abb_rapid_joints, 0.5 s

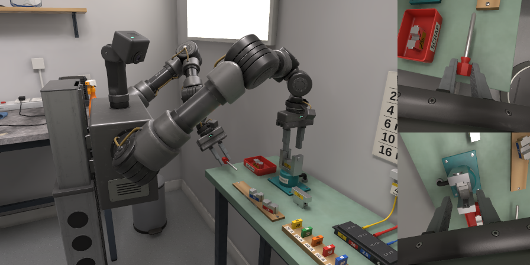R joints 135 15 -131 81 -71 47 54, 577 -215 998, 0 0 -100, -100 -8 0, 42. L joints 127 12 -119 136 -32 -25 115, 421 -18 886, 37 -54 -75, -92 -8 -39, 22. Torso joints 555. Base. Camera 7 -975 1363, 29 90 -33, 95 -31 -1
T_ROB_R: MoveAbsJ [134.9,14.6,-131.4,80.9,-70.7,46.7,53.6], vmax, fine, tool0;
T_ROB_R: g_MoveTo 41.8;
T_ROB_L: MoveAbsJ [126.6,11.5,-118.7,136.3,-32.4,-25.2,114.7], vmax, fine, tool0;
T_ROB_L: g_MoveTo 22.3;
Set_torso [555.1];
Set_base [0.0,0.0,0.0];

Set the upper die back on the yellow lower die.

T_ROB_R: MoveAbsJ [140.2,24.7,-136.2,88.1,-72.2,44.7,47.1], vmax, fine, tool0;
T_ROB_R: g_MoveTo 49.8;
T_ROB_L: MoveAbsJ [126.6,11.7,-118.7,136.4,-32.4,-25.2,114.6], vmax, fine, tool0;
T_ROB_L: g_MoveTo 0.2;
